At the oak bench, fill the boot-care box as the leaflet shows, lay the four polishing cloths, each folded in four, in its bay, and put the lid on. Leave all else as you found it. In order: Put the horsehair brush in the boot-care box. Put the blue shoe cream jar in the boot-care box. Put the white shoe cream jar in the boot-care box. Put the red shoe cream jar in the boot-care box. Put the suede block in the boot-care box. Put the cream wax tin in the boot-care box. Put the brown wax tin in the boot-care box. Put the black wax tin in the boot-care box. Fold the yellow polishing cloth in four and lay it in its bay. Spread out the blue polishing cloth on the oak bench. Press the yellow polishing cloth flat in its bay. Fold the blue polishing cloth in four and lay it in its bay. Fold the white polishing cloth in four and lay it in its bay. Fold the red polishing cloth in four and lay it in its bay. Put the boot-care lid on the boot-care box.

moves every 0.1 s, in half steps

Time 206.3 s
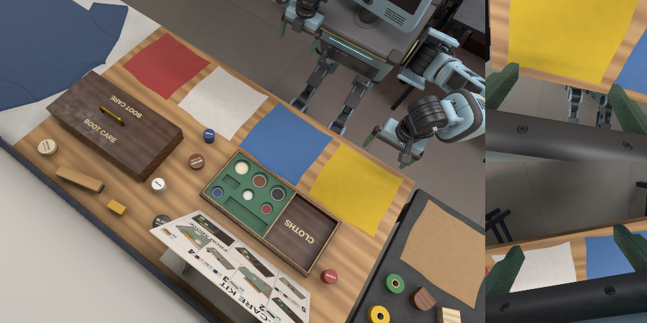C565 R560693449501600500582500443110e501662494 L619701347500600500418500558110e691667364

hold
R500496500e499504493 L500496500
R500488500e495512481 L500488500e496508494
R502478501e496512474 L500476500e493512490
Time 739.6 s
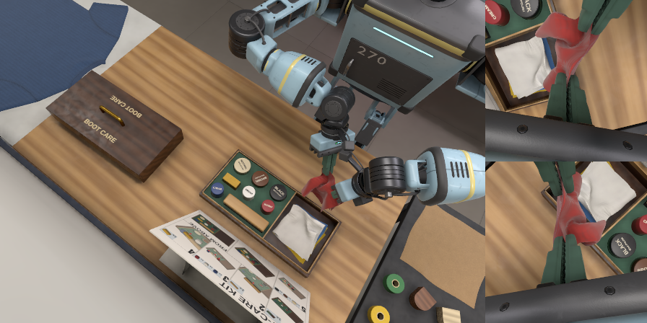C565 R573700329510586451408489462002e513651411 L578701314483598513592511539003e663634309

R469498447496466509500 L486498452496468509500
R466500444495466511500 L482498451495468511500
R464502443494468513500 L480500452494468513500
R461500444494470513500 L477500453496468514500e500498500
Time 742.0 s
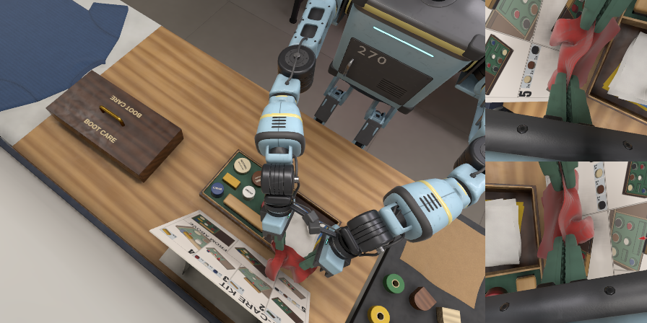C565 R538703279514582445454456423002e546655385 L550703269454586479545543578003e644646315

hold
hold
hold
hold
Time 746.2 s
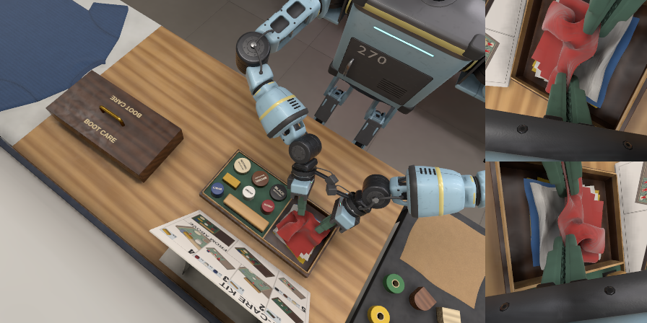C565 R559727308508578438456446428002e518666408 L571729298449581472544552573003e667646307

R510514513 L510516513
R510516513 L510516513
R509512510 L509512510
R506508507e498498499 L508508508
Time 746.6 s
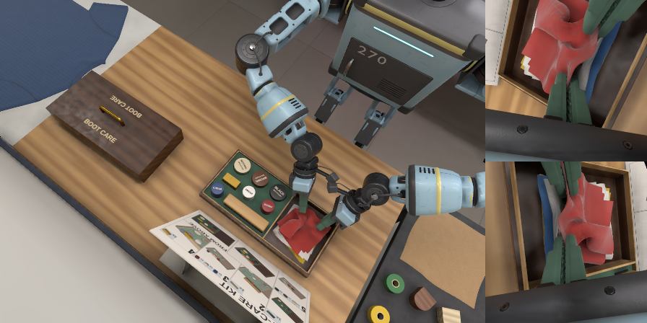C565 R561730310508578438456446428002e518668409 L573732300449581472544552573003e668649307

R503504503 L503506503
hold
hold
hold
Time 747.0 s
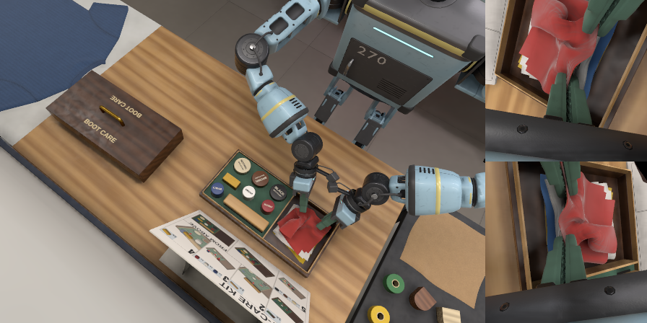C565 R562731311508578437456446428002e518668408 L574733301449581472544552573003e668649307

R502500501500500500517 L500500500500500500516
hold
R500500500
hold
hold
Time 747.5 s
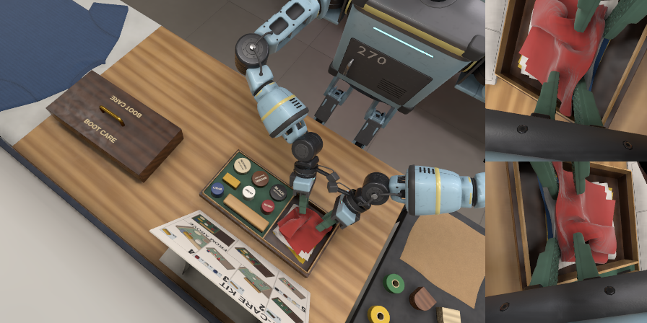C565 R562731311508578438456446428019e518668408 L574733301449581472544552573019e668649307

hold
R502494505 L504492506
R505486509503500499500 L507484510501500498500
R508476512503500497500 L508478512503500499500
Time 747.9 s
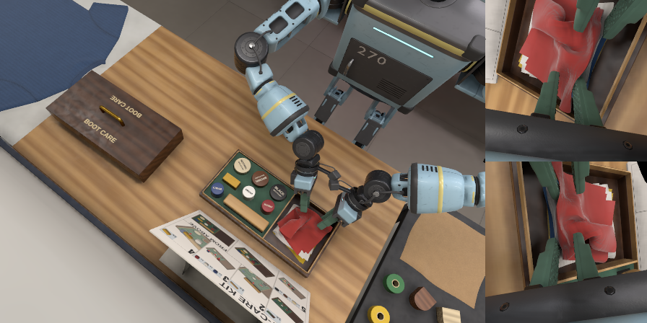C565 R563728312508578438456447427019e517667409 L574730302450582473544552573019e669648307

R509474515503500497500 L509474515503500497500
R509472515505500498500 L509472515504500495500
R507470514506500496503 L507470514506500496503e502468501
R508470512508500492500 L507470514509500495500
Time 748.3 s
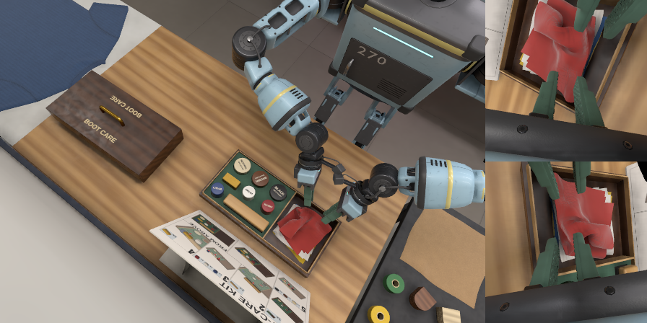C565 R565722315511580441454452425022e516663410 L576724305452584476545548575022e671643306

R508470512510500493504 L507470514510500493500
R506470511511500494500 L508470512510500491500
R506472511510500493500 L506470511510500491500
R504476511507500494500 L503474508509500495500
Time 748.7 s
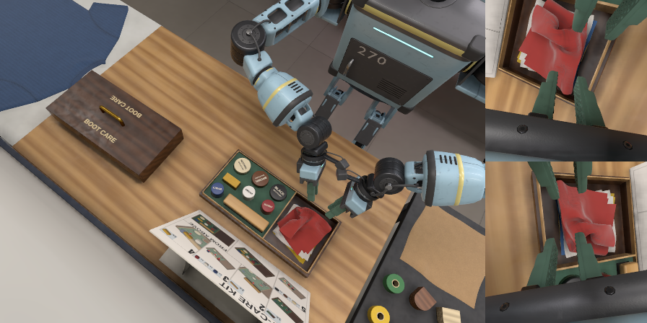C565 R566716318515584447452459422023e514659410 L578717308457588482548539579022e671637307

R503482508506500496500 L503482508506500496503
hold
hold
hold
hold
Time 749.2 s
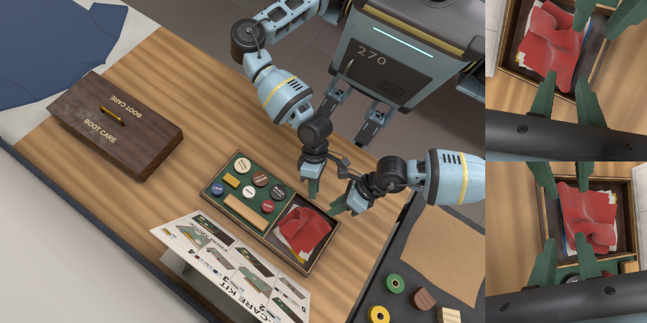C565 R567714319516584449452462421023e514657410 L578716309458589484548537579025e671635307

hold
hold
R481490514509504500504 L497502492506502496500
R459478528518508499508 L493506486513504490503
R441468540525510498500 L488508482519506486500e477506503
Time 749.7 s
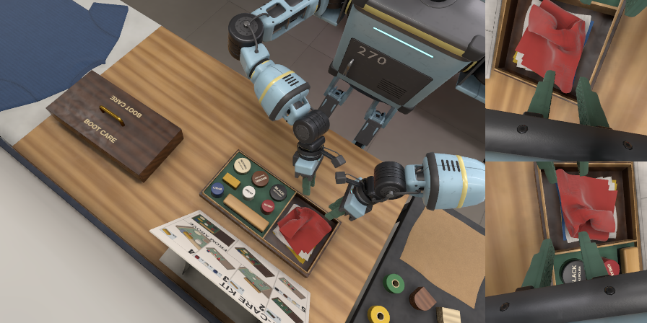C565 R561711323515588456448469420031e512655412 L577717307462592491552530580028e670636307

R429466548529512498504 L487510479522508485500
R422466549529510499500 L485506480519508486500
R420472548526506505504 L488508484516508489500
R417476549523504508500e482468531 L488508488510508491500
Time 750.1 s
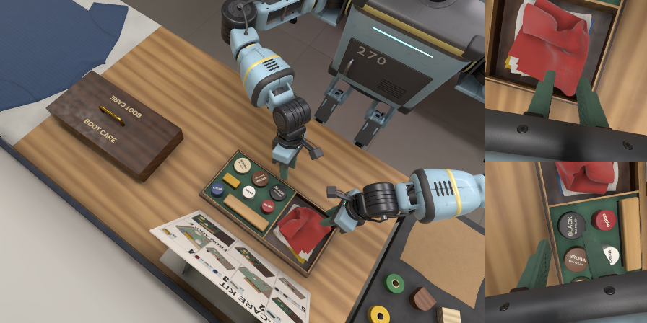C565 R544704334512596474443485419039e508648419 L574718302471596505559513580028e664640308

R413480549520502509503 L490508489508510492500
R412482547518500510500 L489506491505510493500
R414482547518500510504 L489508491505508493500
R414480547520500509500 L489506491505508493500
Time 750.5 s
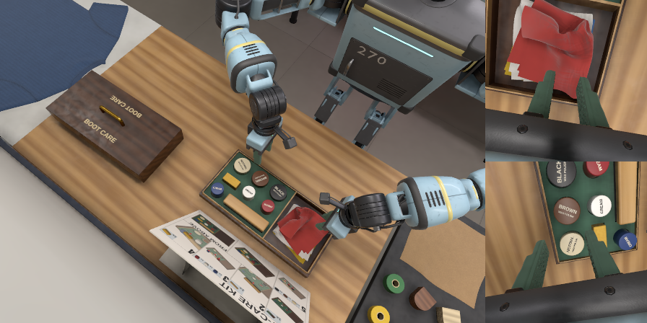C565 R525699345506599487444493418046e504643426 L571720300477597511565507576028e658644309

R414480547520500509503 L491508492508510492500
R413482549518500510500 L491508490508510492500
R413486549516500509500 L491508492505508493500
R415490550510500507500e488488532 L492508494
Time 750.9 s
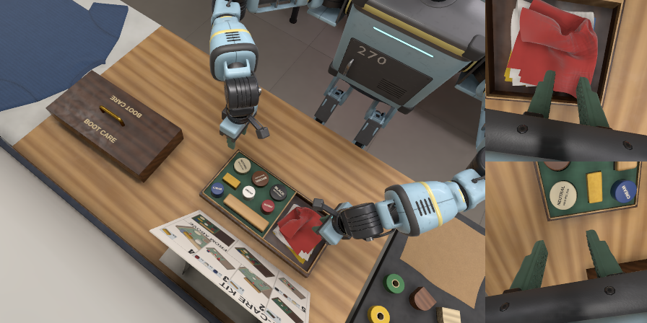C565 R506696356500600500444500417049e501641432 L569722298483597517570500572028e651648312

R417494549e485492544 L492508494
R419496550502502501500e485500548 L492506494500500500500
R418498552500502500503e487504545 L492506494
R417500551500500500500e490502544 L493506495
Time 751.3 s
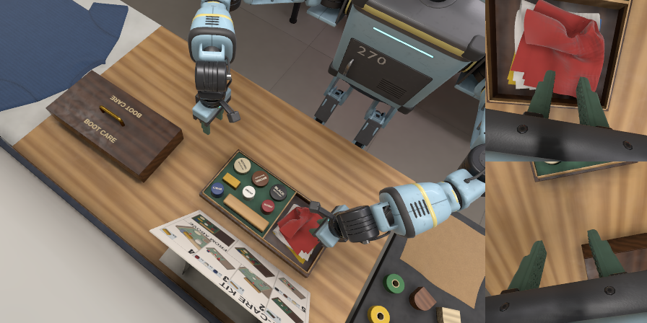C565 R488695367500600500443500418052e499640443 L568723297483597517570500572028e648650313

R417500551 L493508495
R419500550 L493510495
R419498550 L493506495
R419500550502502501500 L493506495
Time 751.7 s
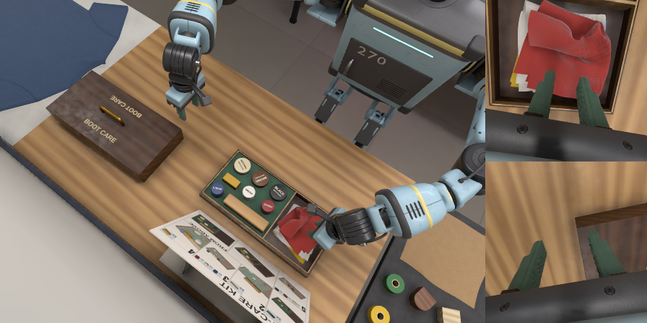C565 R470695379500600500444500417052e497641451 L566725296483597517570500572028e646652314

R422500549502502501503 L495508496
R437500540 L495506496
R455500528 L497504497
R477500514 L498502499
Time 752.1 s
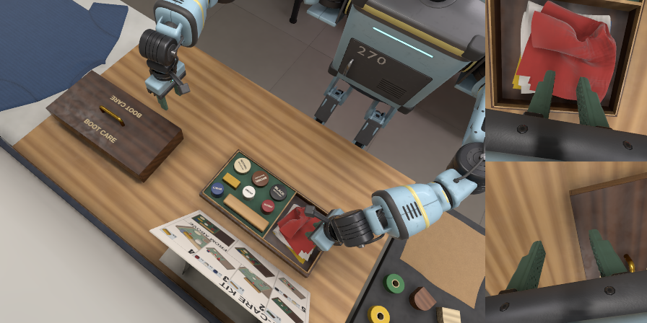C565 R458695387500600500443500418055e497642453 L565726295483597517570500572028e644653315

R492500503
hold
hold
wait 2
L500506500497500497500
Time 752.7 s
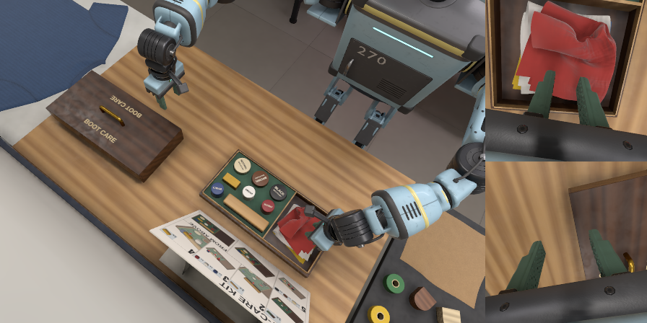C565 R458695387500600501443500418055e497642453 L565726296483597517570500572028e644653316

L500512500492500492500
L501516503490500489500
L501518503488500488500
L501520503487500485500
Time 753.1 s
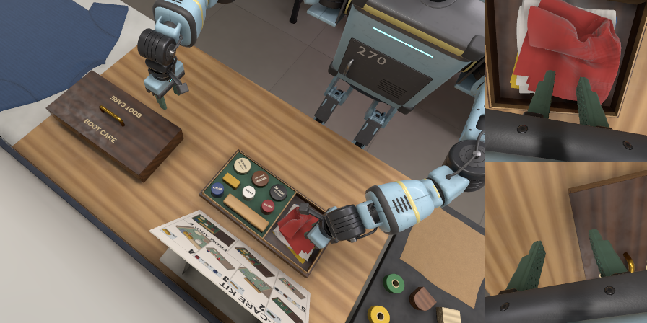C565 R458695387500600501443500418055e497642453 L565729296490599510570500572028e640653318

L499522502489500486500e470500519
L499522502491500492500
L499520502493500495500
L499520502
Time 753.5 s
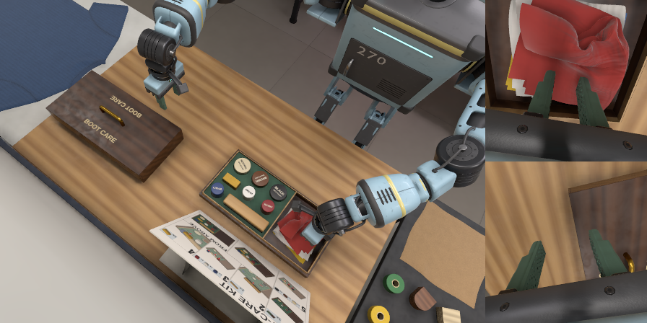C565 R458695387500600501443500418055e497642453 L565734296497600503570500572028e636654321

L497520503
L490514507
L484506511
L483502514
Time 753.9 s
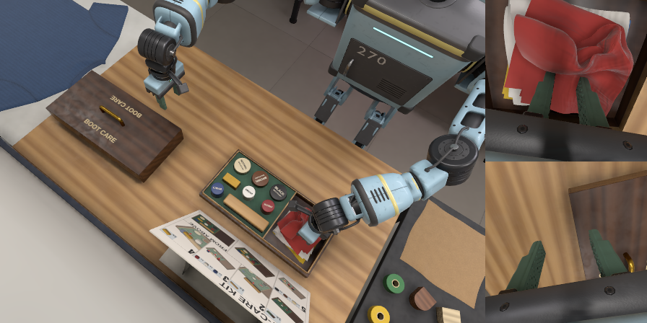C565 R458695387500600501443500418055e497642453 L564737297497600503570500572028e633657323

L483502514
L483500514
L484500512
L487500510
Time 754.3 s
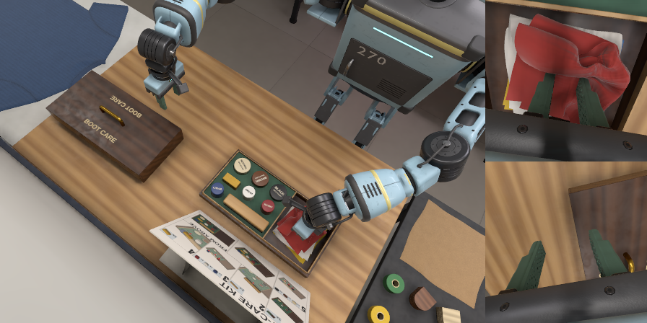C565 R458695387500600501443500418055e497642453 L560737301497600503570500572028e630658325

L490500507
L494500504
hold
hold
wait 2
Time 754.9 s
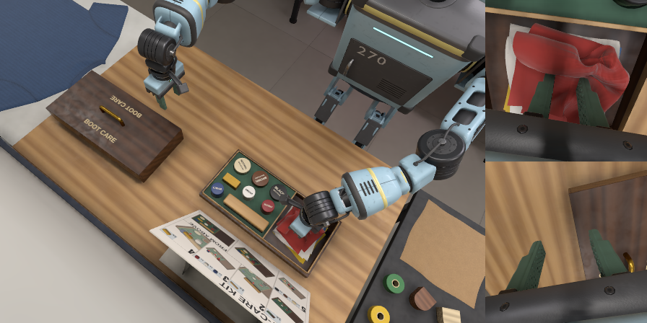C565 R458695387500600501443500418055e497642453 L558737302497600503570500572028e629658327

L503500497
L507500494
L510500493
L510500491
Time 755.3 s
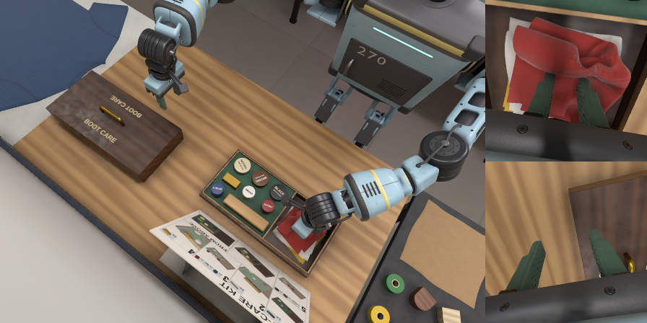C565 R458695387500600501443500418055e497642453 L560737301497600503570500572028e630658325

L513500490
L513500490
L511500490
L511500490
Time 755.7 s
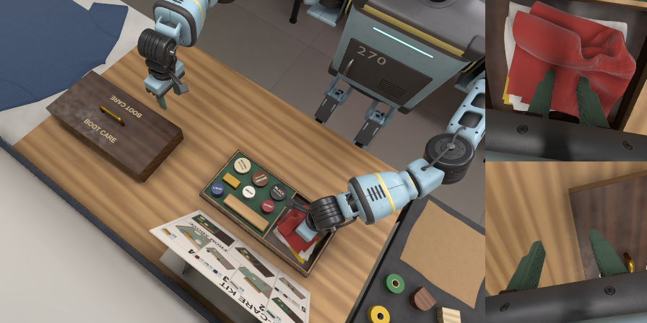C565 R458695387500600501443500418055e497642453 L562737299497600503570500572028e632658323

L513500490
L512500492
L510500493
L507500494
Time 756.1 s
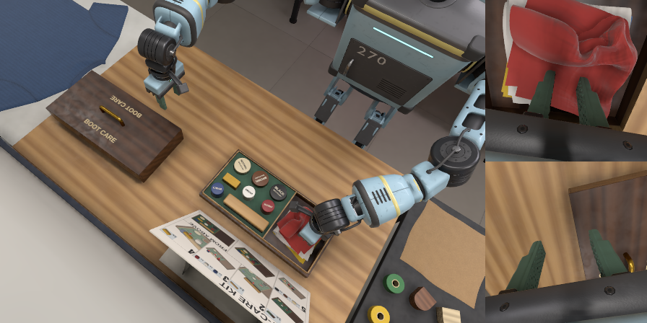C565 R458695387500600501443500418055e497642453 L565737297497600503570500572028e635657322

hold
hold
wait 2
L500500500500496500500e497494503
L503500499500494500500
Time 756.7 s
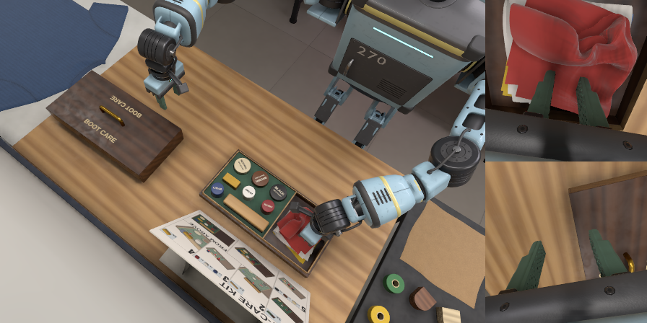C565 R458695387500600501443500418055e497642453 L565737297497600503569500572028e635657322

L503500497500492500500
L505502498501488498500
L505500498500488500500
L505500498500490500500
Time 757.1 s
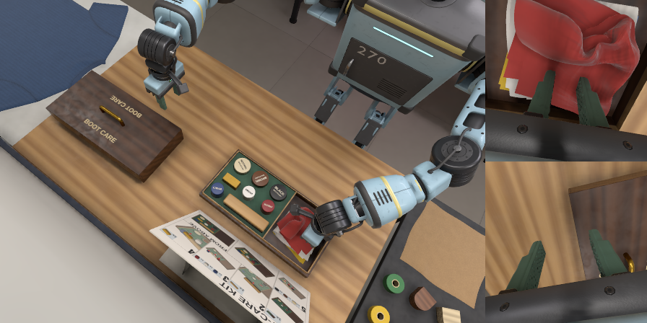C565 R458695387500600501443500418055e497642453 L566737296497600503564499577028e636656321

L505500498500490500500
L503500499500492500500
hold
L501500498
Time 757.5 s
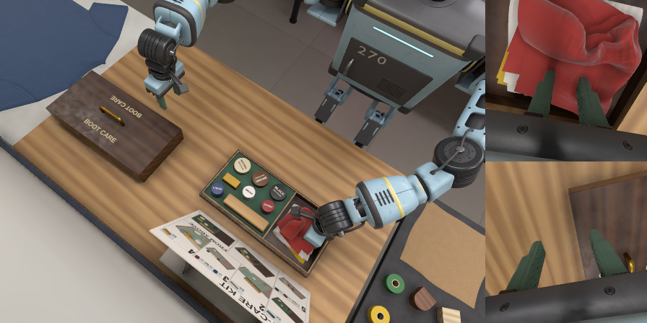C565 R458695387500600501443500418055e497642453 L567737296497600502559500581028e636656321

hold
hold
L500490500
L500480500
L500472500
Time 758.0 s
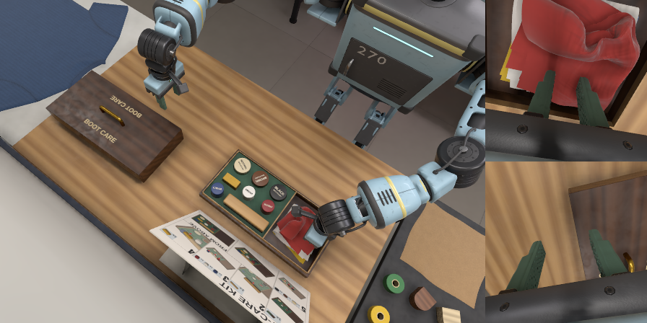C565 R458695387500600501443500418055e497642453 L567735295497600502559500581028e637655320

L500468500
L503468497501494503500
L509472495505484504503
L512476492506476507500e527478483
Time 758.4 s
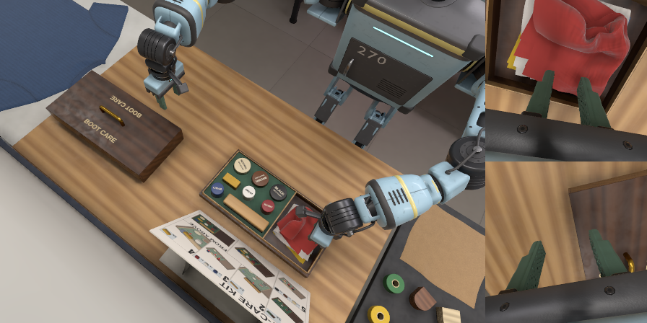C565 R458695387500600501443500418055e497642453 L568728295495600504554500584030e640650318

L513480490507470510500e532478481
L514482489507466510500
L516484489508468508500
L513484490506474507500
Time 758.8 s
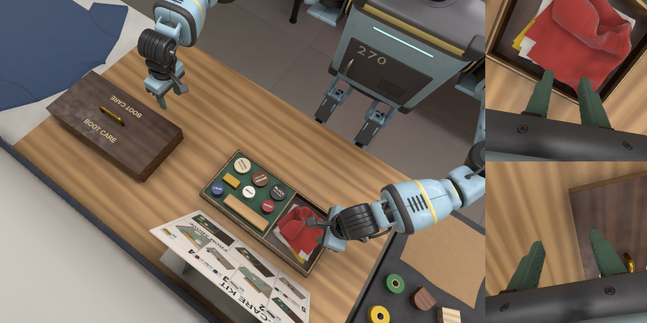C565 R458695387500600501443500418055e497642453 L571724292487599507531498595031e647647314

L510488493504482506503
L503496499503490503500
hold
L500500500
hold
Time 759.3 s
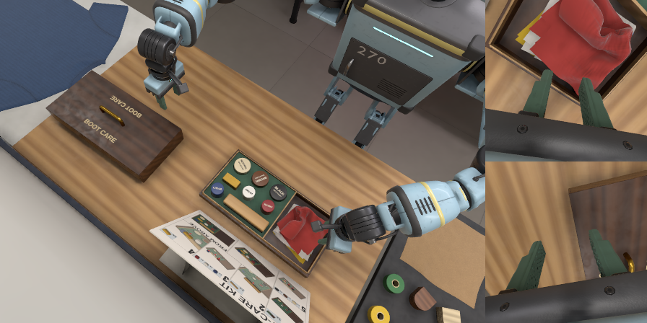C565 R458695387500600501443500418055e497642453 L572723292484598508524496597034e650646312

hold
hold
L497502501500492500497
L495502502502482501493
L492500503503474499500
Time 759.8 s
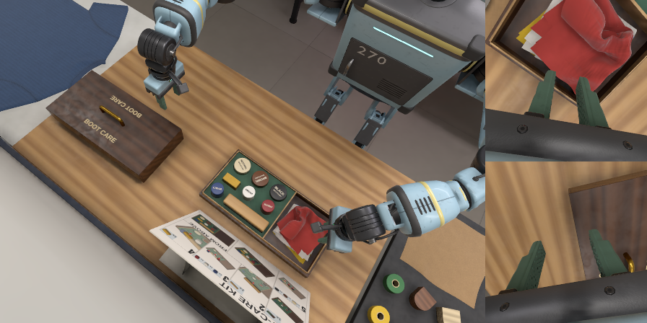C565 R458695387500600501443500418055e497642453 L572723292484598507520496598027e650646312

L492500503503468497496
L490500502504466500500e489490504
L491500500504466500495
L493500501503466499500
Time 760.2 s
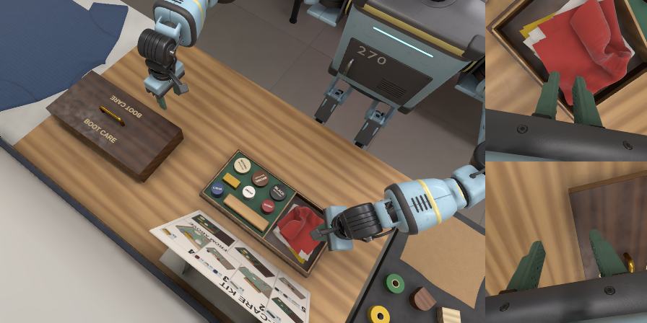C565 R458695387500600501443500418055e497642453 L570723292483598506493493599018e648644313

L492502503503466497497
L489504504505468498500
L489506504504466500496
L491508505504466500500
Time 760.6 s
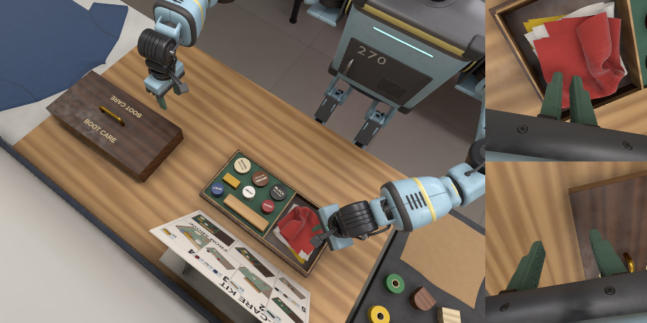C565 R458695387500600501443500418055e497642453 L568724293483598505467490594011e646645314

L491508505504466500500
L489510504504466500500
L489510504506468501496e489500506
L492512503506468501500
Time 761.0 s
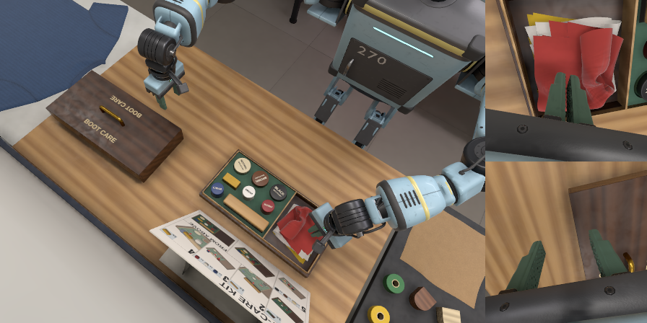C565 R458695387500600501443500418055e497642453 L565726294482598504445486582003e644645315

L494514504504468500500
L494526504503476499500
L495534502503488499500
R500500500 L497534501
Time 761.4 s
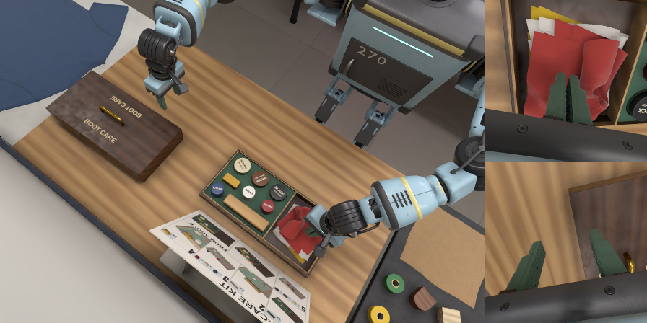C565 R458695387500600501443500418055e497642453 L564731295482598504431484571003e642648316

L499528502500498500500
hold
L500504500
hold
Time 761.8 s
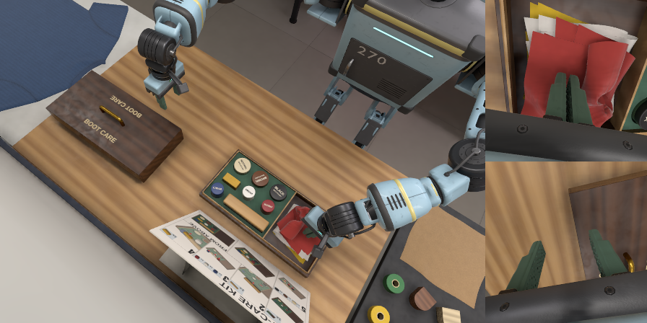C565 R458695387500600501443500418055e497642453 L564734295482598504430484570003e641651317

hold
hold
L500502500
L500504500
L500506500
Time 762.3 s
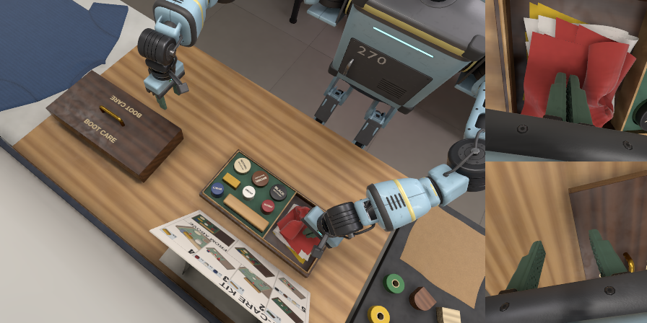C565 R458695387500600501443500418055e497642453 L564735295482598504430484570003e641651317

L500508500
L500510500
L500508500
L500508500
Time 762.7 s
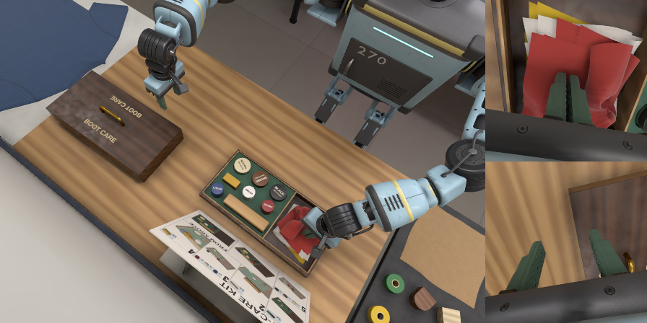C565 R458695387500600501443500418055e497642453 L564737295482598504430484570003e641653317

L500508500
L500506500
L500504500
L500502500500500500497
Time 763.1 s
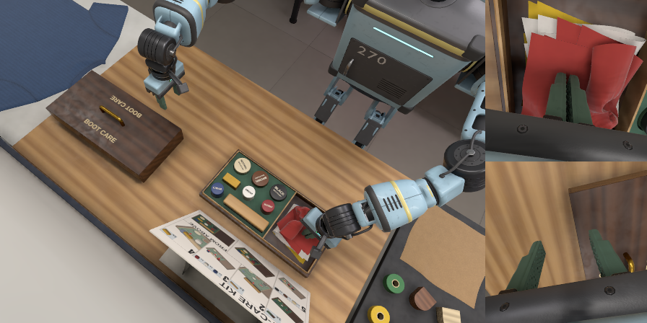C565 R458695387500600501443500418055e497642453 L564738295482598504430484570003e641654317

hold
L500500500500500500506
hold
hold
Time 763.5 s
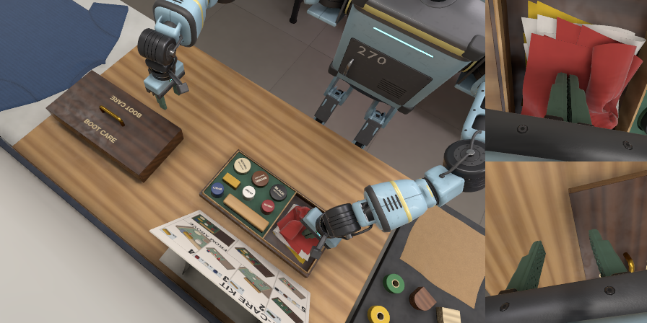C565 R458695387500600501443500418055e497642453 L564738295482598504430484570002e641654317

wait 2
L501502498
hold
L500504500
L500504500
L500506500
L500500500
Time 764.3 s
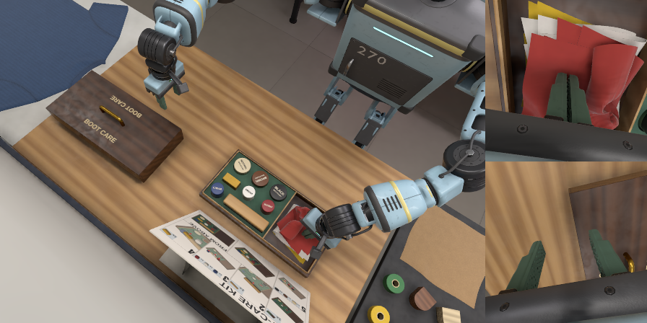C565 R458695387500600501443500418055e497642453 L564739295482598504430484570002e641654318

hold
hold
hold
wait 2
L500500500500500500506
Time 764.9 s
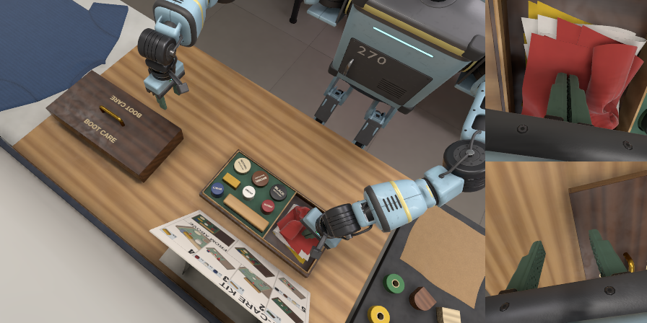C565 R458695387500600501443500418055e497642453 L564738295482598504430484570002e641654317

L499500502500500500510
L497500503
L496500505500500500506
L496500505
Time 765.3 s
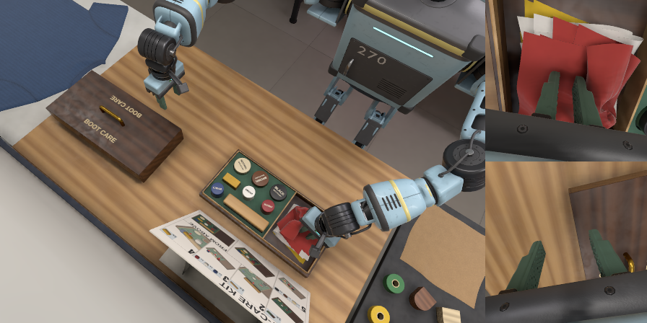C565 R458695387500600501443500418055e497642453 L563738296482598504430484570018e640654318

L494500504500500500506
L493500506
L496500505500500500506
L496500505
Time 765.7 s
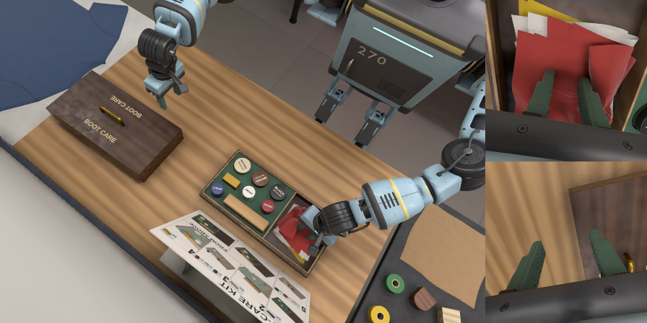C565 R458695387500600501443500418055e497642453 L562738297482598504430484570030e639654318

L496500505500500500506
L493500506
L494500504500500500506
L496502505
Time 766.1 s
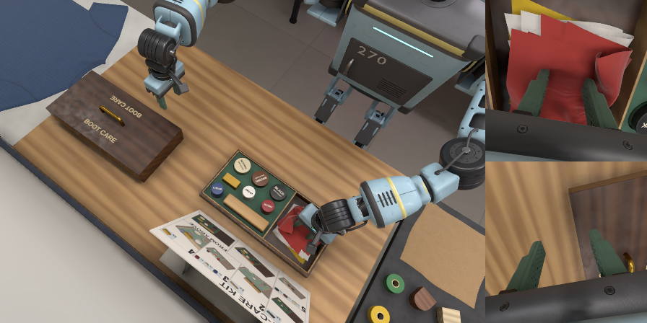C565 R458695387500600501443500418055e497642453 L561738298482598504430485570042e639654319

L496500505500500500506
L496500505
L496500505500500500506
L494500504
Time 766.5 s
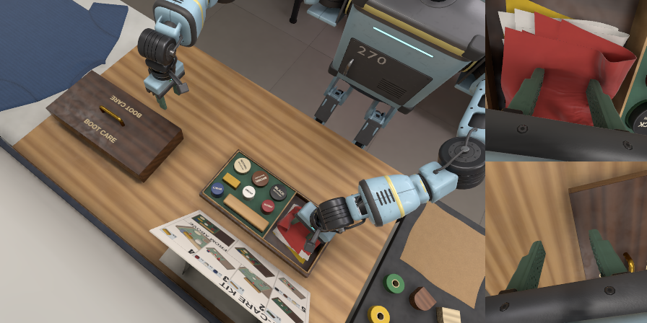C565 R458695387500600501443500418055e497642453 L560738299482598504430485570053e638654319

L494500504501500503506
L495500507
L496500505500500500506
L494500504
